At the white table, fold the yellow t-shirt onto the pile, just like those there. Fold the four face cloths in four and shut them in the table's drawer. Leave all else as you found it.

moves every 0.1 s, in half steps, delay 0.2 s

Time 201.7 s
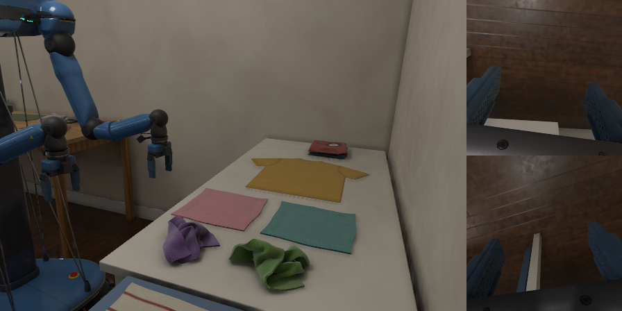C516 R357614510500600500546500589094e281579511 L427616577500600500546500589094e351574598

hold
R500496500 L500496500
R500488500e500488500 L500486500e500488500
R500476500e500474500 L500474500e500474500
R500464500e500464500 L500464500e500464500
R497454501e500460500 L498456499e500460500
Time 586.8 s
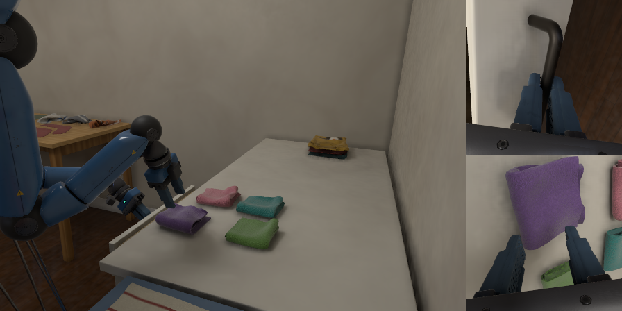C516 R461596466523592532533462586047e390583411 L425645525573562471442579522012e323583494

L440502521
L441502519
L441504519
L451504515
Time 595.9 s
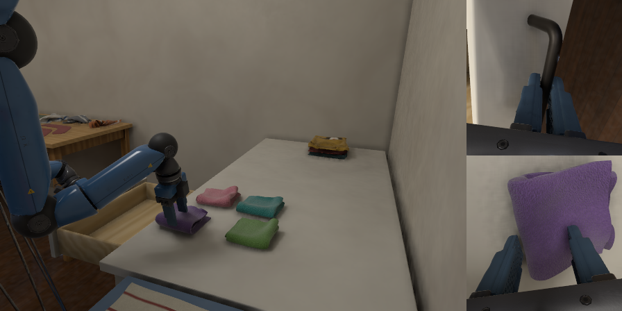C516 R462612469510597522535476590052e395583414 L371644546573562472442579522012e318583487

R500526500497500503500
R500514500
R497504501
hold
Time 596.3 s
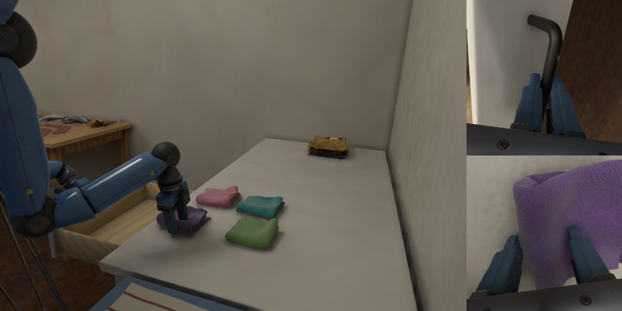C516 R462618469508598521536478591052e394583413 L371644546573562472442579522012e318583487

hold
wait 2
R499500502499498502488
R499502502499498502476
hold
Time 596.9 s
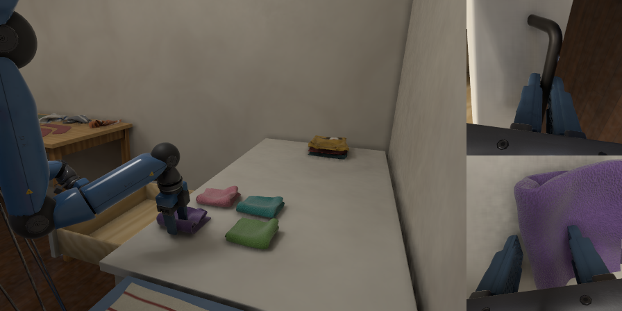C516 R462618469508598521535478591052e394583414 L371644546573562472442579522012e318583487

hold
R498502499
hold
hold
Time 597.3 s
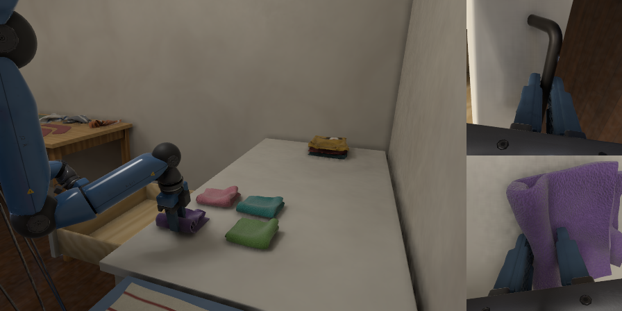C516 R462618469508597521535478591029e394583414 L371644546573562472442579522012e318583487

R498502499498500499490
R498504499498500499490
R498504499499500502490
R498502499499500502492
R498504499
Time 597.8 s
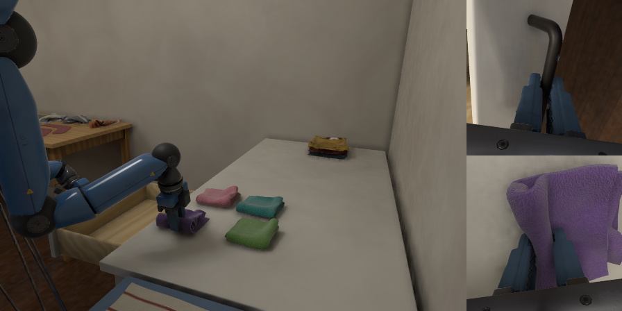C516 R462619469508597521535478591022e394583414 L371644546573562472442579522012e318583487

hold
R497504501498502499490
R497504501498502499490
R499504502499500502492
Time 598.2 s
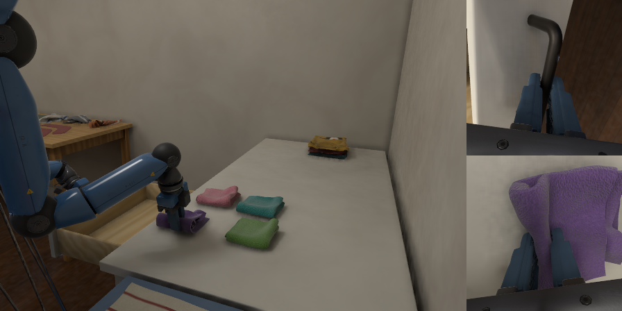C516 R462618469508598521535478591017e394583414 L371644546573562472442579522012e318583487

R499504502499500502492
R499504502500500500492
hold
R498506499500500500492
R498506499500500500492
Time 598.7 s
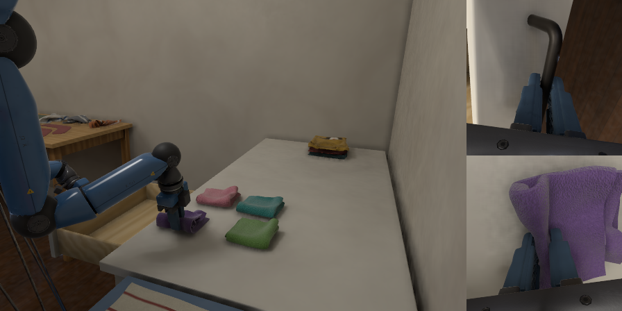C516 R462618469508597521535478591016e394583414 L371644546573562472442579522012e318583487

R499504502497500501493
R499504502497500501500
hold
hold
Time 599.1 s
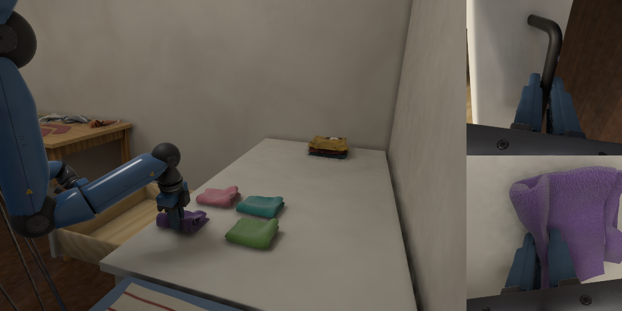C516 R462618469508598520535478591014e395583414 L371644546573562472442579522012e318583487

hold
R501482507503500497500
R503458512507502494500
R504446515508502493494
R504444515510500493494
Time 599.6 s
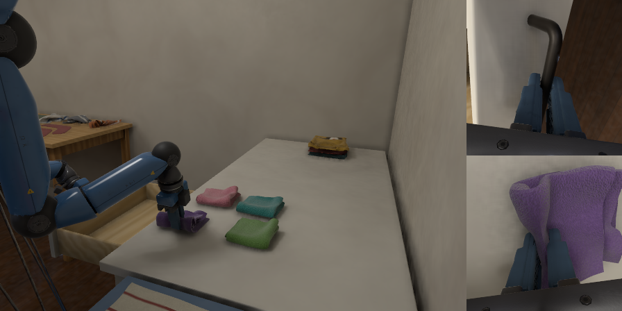C516 R463615470509597522535476591013e395583414 L371644546573562472442579522012e318583487

R502442519510502492494
R501442522512502488500
R500444524515502487500
R500444524514502489500
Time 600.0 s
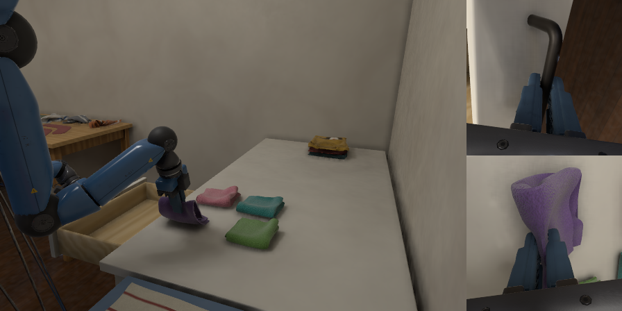C516 R464603473515594529534467588012e396583415 L371644546573562472442579522012e318583487

R500442524514502489500
R498446528514502489500
R481468542
R463490556504500500500
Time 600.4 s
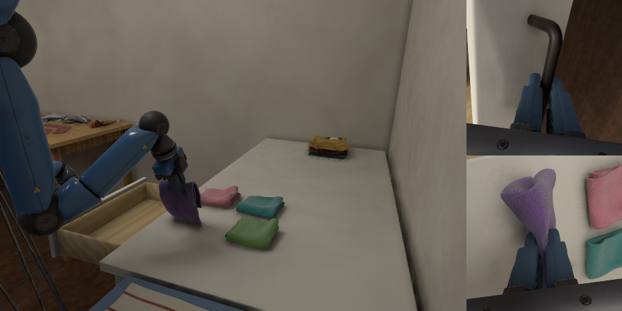C516 R464591479524589539532455583011e397583416 L371644546573562472442579522012e318583487

R456498561
R455498563501498503500
R456498561501498503500
R456500561503498503500
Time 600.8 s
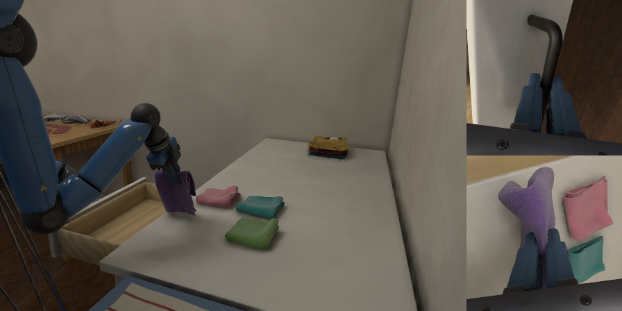C516 R456588491525588541532452582011e398583419 L371644546573562472442579522012e318583487

R456498561503498503500
R454498560503498503500
R454500560503498503500
R455502563501498503500
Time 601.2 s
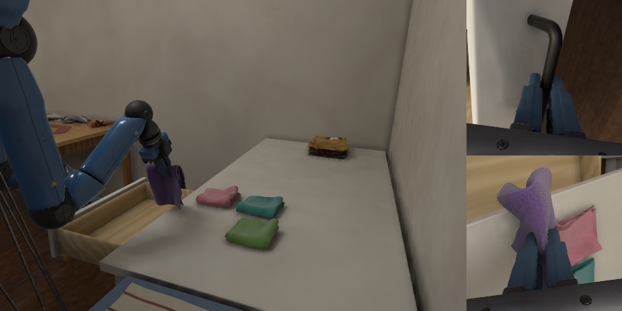C516 R447588504522588542532452582011e399582425 L371644546573562472442578522012e318583487

R458508567501498503500
R459518569501498503500
R460522572
R459524574
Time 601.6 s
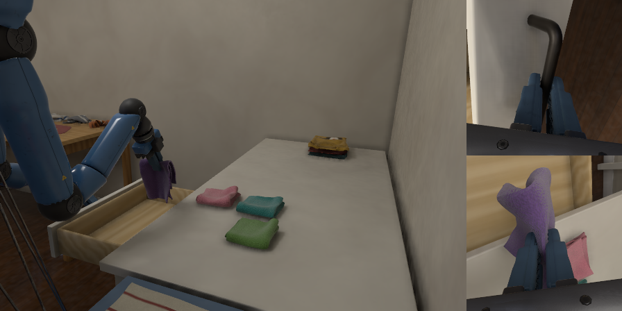C516 R437590519520588543532453582011e400581432 L371644546573562472442578522012e318583487

R459524574501498503500
R459522574
R460522572
R460522572499500502500
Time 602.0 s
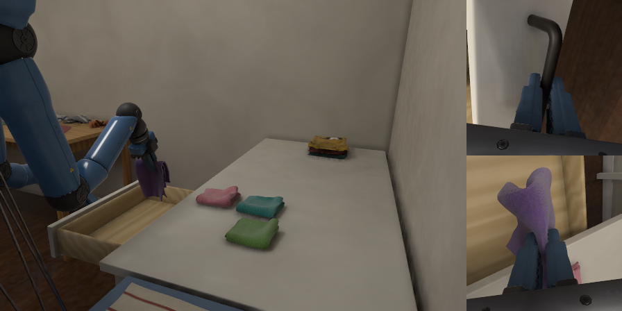C516 R429595535518588543532453582011e399578442 L371644546573562472442578522012e318583487

R460522572
R461524570501498503500
R468534560499498502500
R476544548
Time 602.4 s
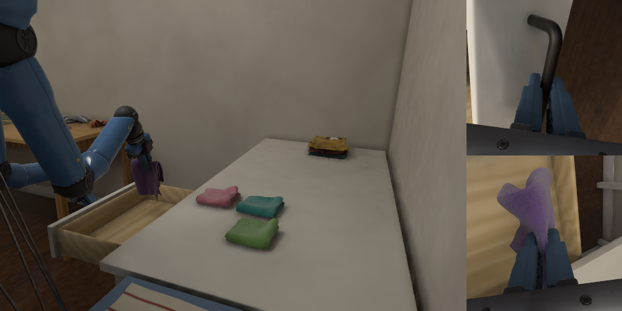C516 R420601551517589542532454583011e398574453 L371644546573562472442578522012e318583487

R479550541497500501500
R483546536
R489526524
R495508506
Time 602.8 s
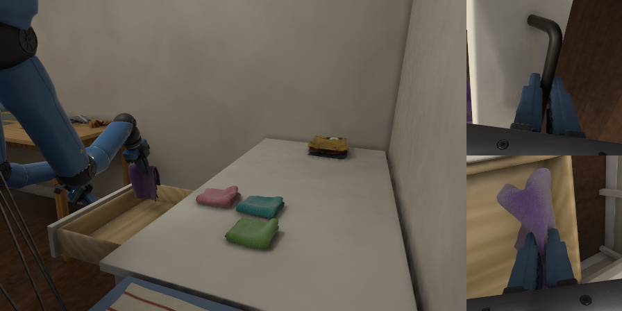C516 R415611562516590541532456584011e397570460 L371644546573562472442578522012e318583487

R498500499
hold
hold
hold
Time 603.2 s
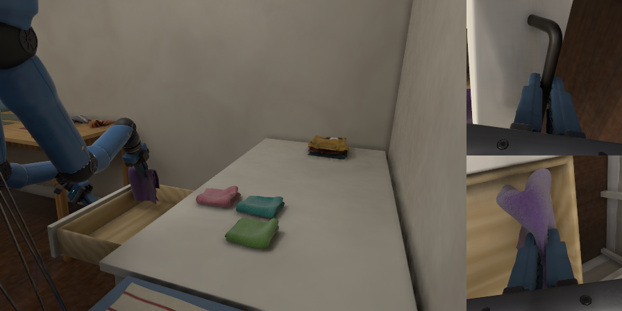C516 R414613563516590541532456584011e397569460 L371644546573562472442579522012e318583487

R499500502
R498500504
hold
hold
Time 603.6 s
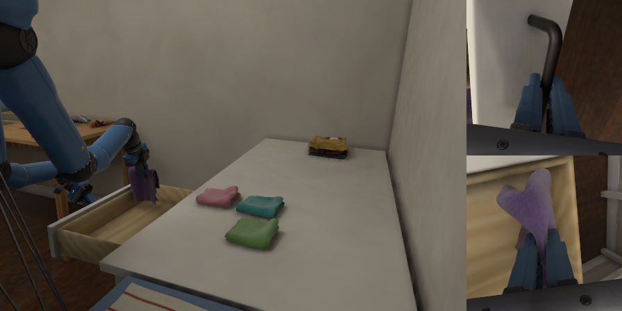C516 R414613564516590541532456584011e397569461 L371644546573562472442579522012e318583487

hold
hold
hold
hold
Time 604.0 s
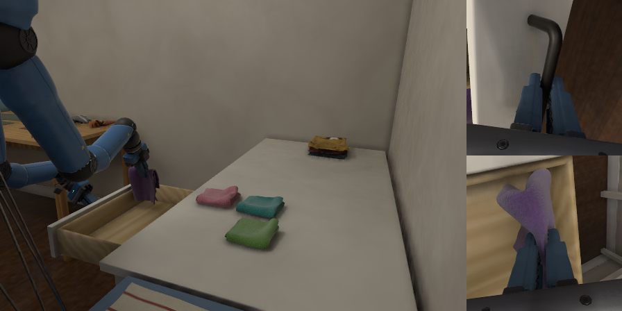C516 R414613564516590541532456584011e397569461 L371644546573562472442579522012e318583487

hold
hold
hold
hold
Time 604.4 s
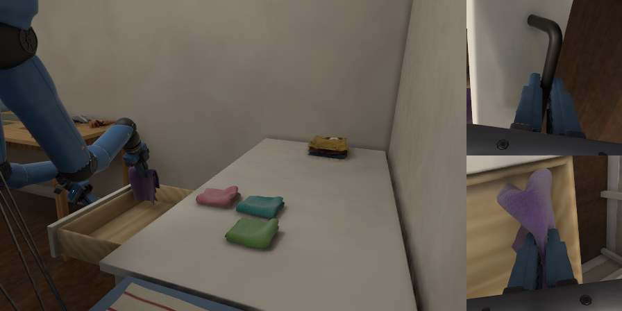C516 R414613564516590541532456584011e397569461 L371644546573562472442579522012e318583487

hold
hold
hold
hold
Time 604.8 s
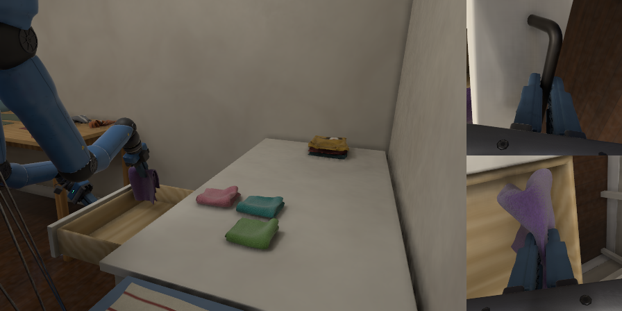C516 R414613564516590541532456584011e397569461 L371644546573562472442579522012e318583487

R507514523
R516528547503500499500
R521532556505500498500
R518530548507500499500
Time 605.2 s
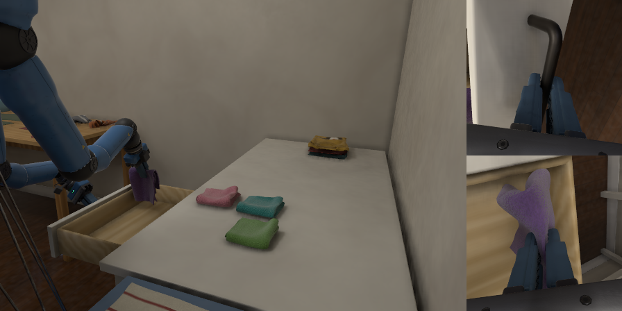C516 R415615567516590541532456584011e398566465 L371644546573562472442579522012e318583487

R500528504502500501500
R484528459495500502500
R473536435489500504500
R469546428487500505500
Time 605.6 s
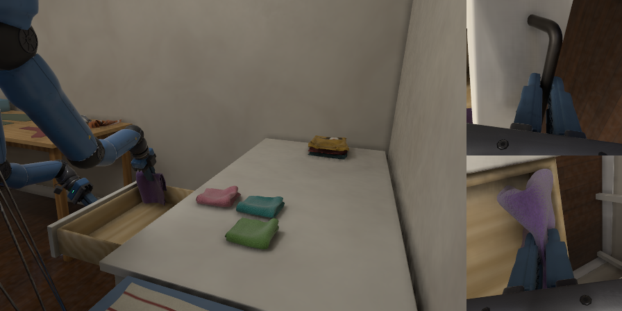C516 R417622572516589542532455583011e398565466 L371644546573562472442579522012e318583487

R472556432482500505500
R475564440480500506500
R477566450481500507500
R482564459484500506500
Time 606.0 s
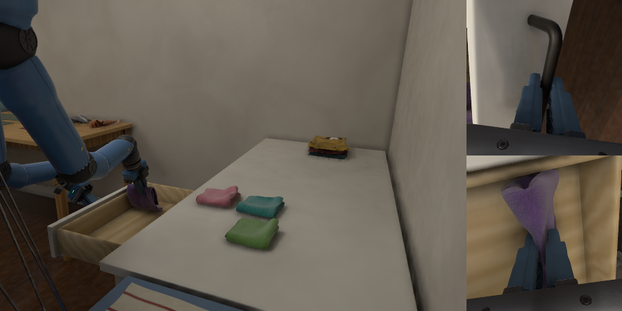C516 R411633556513594532534465587011e396571458 L371644546573562472442579522012e318583487

R489546477489500504500
R495528491
R497518497497500501500
R498516495497500501500
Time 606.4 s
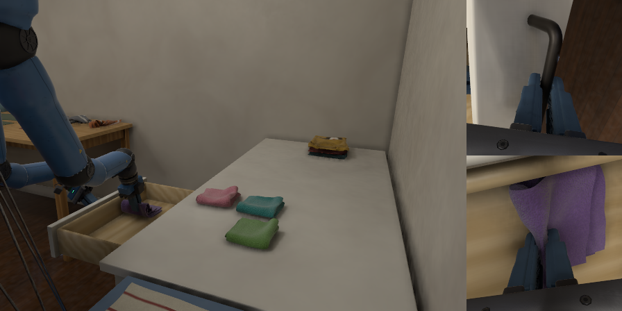C516 R408645549509597523535475590011e396571458 L371644546573562472442579522012e318583487

R497510497
hold
R500504500
hold
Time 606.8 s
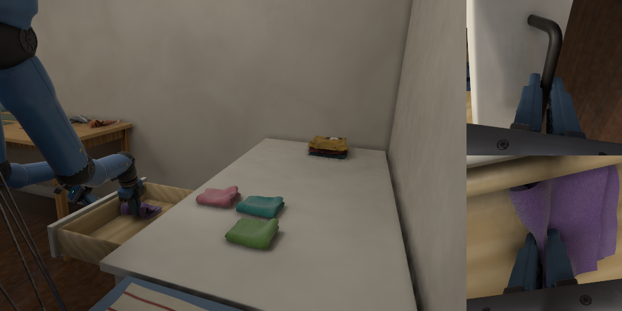C516 R408648548509597522535476591011e396571458 L371644546573562472442579522012e318583487

R500504500497500501515
R502504501492500503500
R502504501487498505530
R501502503487498505500
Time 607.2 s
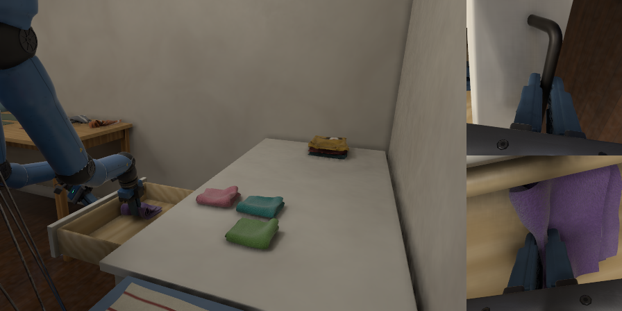C516 R408648548508598520535479591021e396570460 L371644546573562472442579522012e318583487

R499500502489500506521
R500498500489500504500
R500498500492500503517
hold
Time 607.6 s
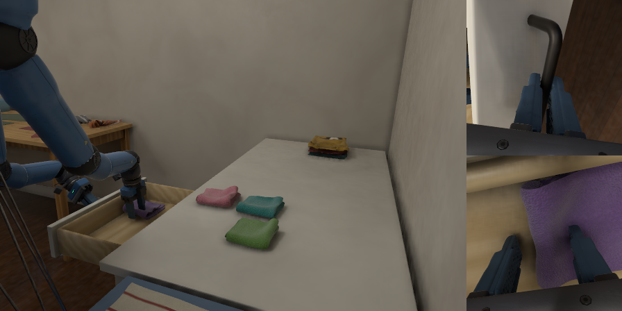C516 R408648548504599511535488593056e398565467 L371644546573562472442579522012e318583487

R498500504
R499500502498500499500
hold
hold
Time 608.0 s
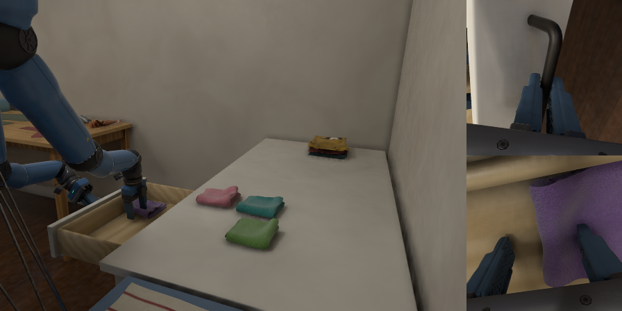C516 R408648548503600509535491593072e398564468 L371644546573562472442579522012e318583487

hold
R500476504505500498494
R501452507509500495487
R501444507511500496500
R503444508511500496485
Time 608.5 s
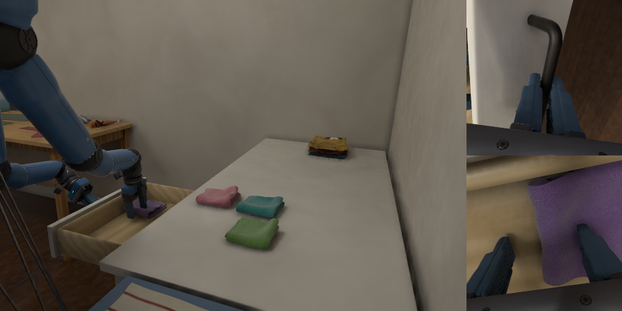C516 R408646549504599510535489593072e398565467 L371644546573562472442579522012e318583487

R503446508509502495500
R501448507508502497500
R501468503505500498500
hold
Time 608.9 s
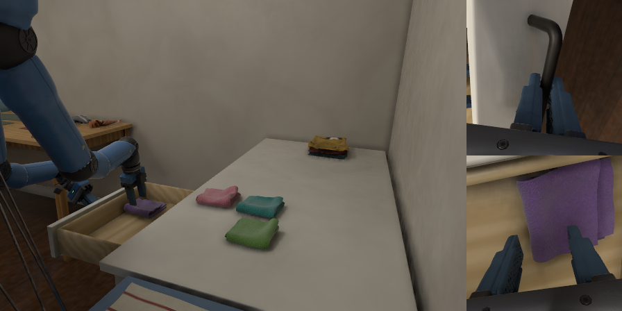C516 R409632551507598519535480591052e397570460 L371644546573562472442579522012e318583487

R499500502
hold
R503496499
R524470487503500499500
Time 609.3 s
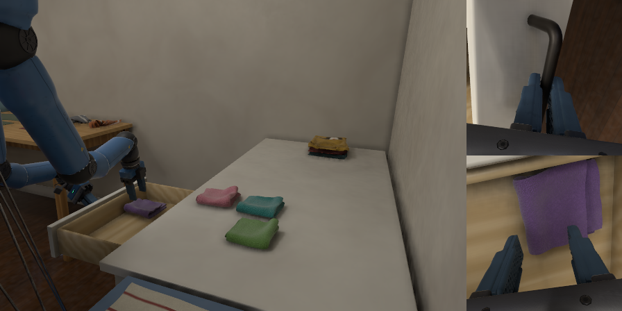C516 R410630551508598521535478591052e397570459 L371644546573562472442579522012e318583487

R545442474503500497497
R554430468503500497500
R559428468503500497500
R559430468503500497500
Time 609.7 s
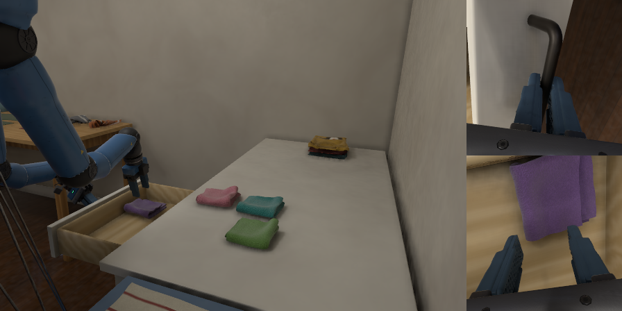C516 R416621547509597523535476590051e399572455 L371644546573562472442579522012e318583487

R559434468503500499500
R565454464503500499500
R575476462
R578486459
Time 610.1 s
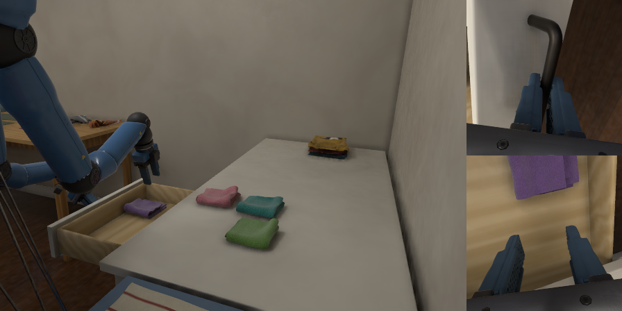C516 R430606540510596526535472590049e404574451 L371644546573562472442579522012e318583487

R578486459501500498497
R578486459
R578486459
R578484461
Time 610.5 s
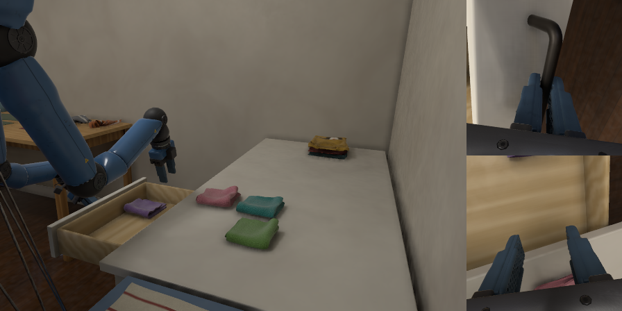C516 R445603532510596527534471589049e408574448 L371644546573562472442579522012e318583487

R577486463501500498500
R569496466
R560508470
R556512473
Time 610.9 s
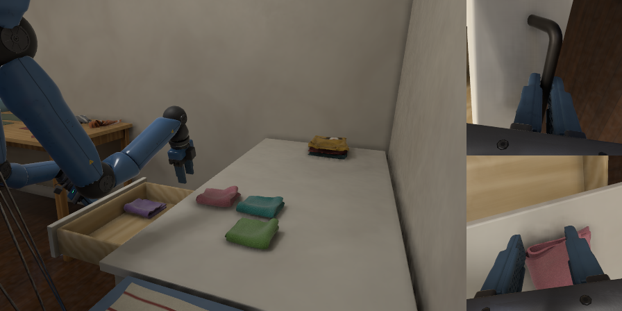C516 R465600522510596528534470589046e416574445 L371644546573562472442579522012e318583487

R555512472498500499500
R555510472
R552510473
R532506484
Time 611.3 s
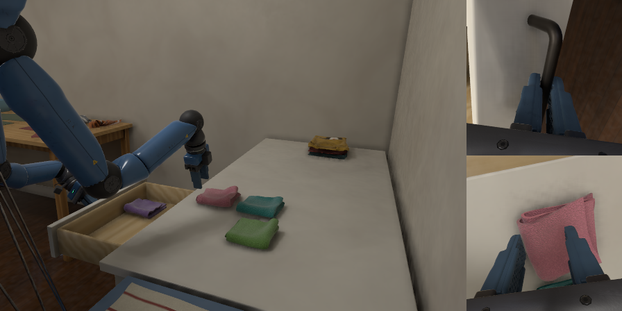C516 R478603515510596527534471589046e422572444 L371644546573562472442579522012e318583487

hold
hold
hold
hold
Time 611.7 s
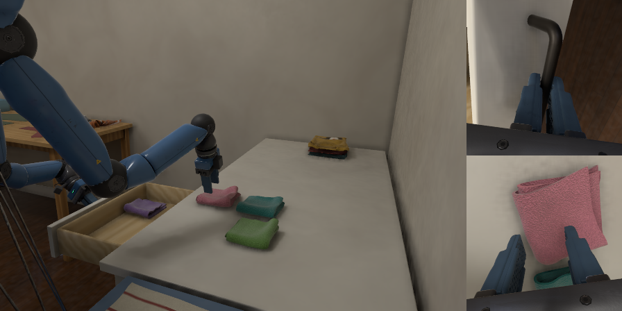C516 R484604512510596527534471589046e423572443 L371644546573562472442579522012e318583487

R500532504489502504500
R501562507481502509500
R499554506
R498534504497500501500
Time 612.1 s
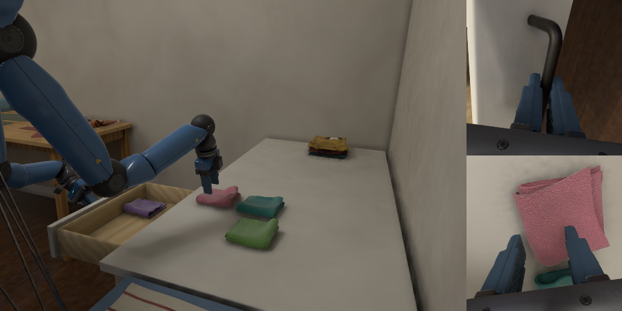C516 R484609513508597522535477591046e425570446 L371644546573562472442579522012e318583487

R497526501
R499524502498500499492
R500514504
R501502507500500500484
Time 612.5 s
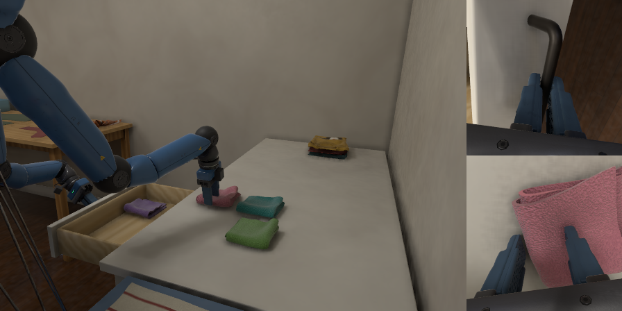C516 R484618513507598518536481591046e425570446 L371644546573562472442579522012e318583487

R502498510
R502500510500500500490
R500500509500500500490
R500500509500500500490
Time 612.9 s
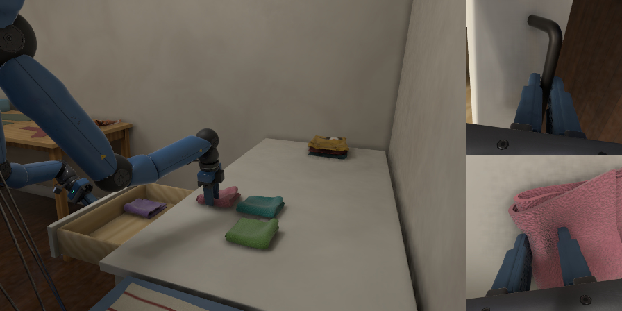C516 R485618515507598518536481591029e426569447 L371644546573562472442579522012e318583487

R501500507500500500490
R501500507
R500502504
hold
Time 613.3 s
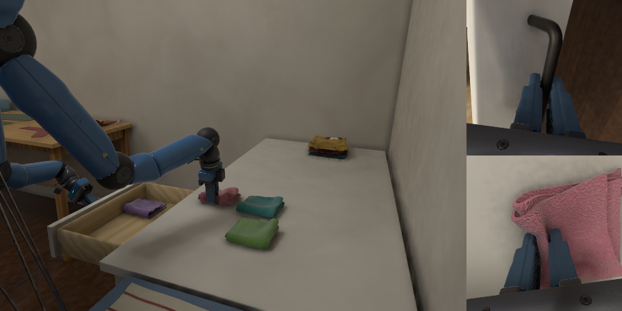C516 R486618517507598519536480591015e427568449 L371644546573562472442579522012e318583487

hold
R499502502500500500493
R499502502500500500493
R500504500498500499494
